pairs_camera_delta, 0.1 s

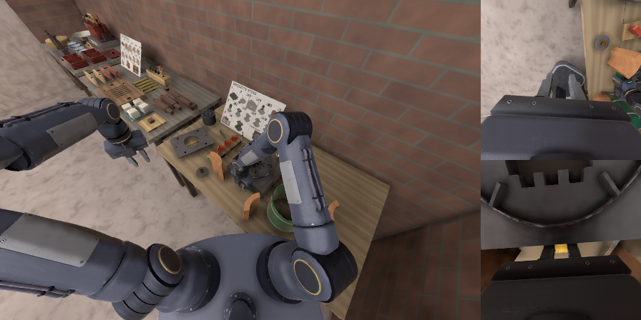R 7 138 878, 0 60 80, 76 52 -39, 22. L -374 5 604, 0 60 80, 86 -41 30, 32. Base. Camera 1592, 0 -60 -80

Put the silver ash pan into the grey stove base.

R: position x=+1 y=-2 z=+1 rotation rx=+0.2 ry=+0.1 rz=-0.1 grip=-22 | L: position x=+0 y=+0 z=+0
